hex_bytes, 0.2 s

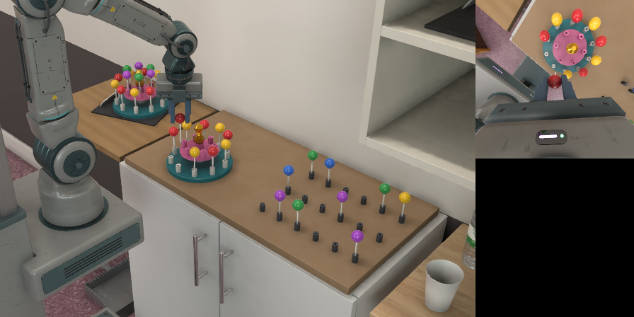R -138 774 1427, -4 99 14, 100 3 6, 26. Base. Camera 976, 1 53 85, 100 -1 0

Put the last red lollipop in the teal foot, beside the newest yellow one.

7FA7BC9798157EE771D06800800800
